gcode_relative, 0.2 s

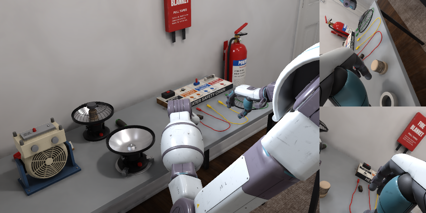R 525 -344 928, 41 -11 -90, 87 -25 43, 45, tips 22 25 153, 30 90 154, 6 91 154. L 667 -143 844, 42 -1 -91, -4 100 -3, 56, tips 22 -6 154, 22 -110 154, 9 -55 93. Base. Camera -63 813 1632, 59 -66 -47, -76 -64 -6

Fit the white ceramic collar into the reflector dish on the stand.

T1 G91 G1 X0.0 Y0.0 Z0.0 A0.0 B0.0 C0.0 S45.8
T2 G91 G1 X8.6 Y-2.9 Z-18.4 A0.7 B0.0 C-0.3 S56.3
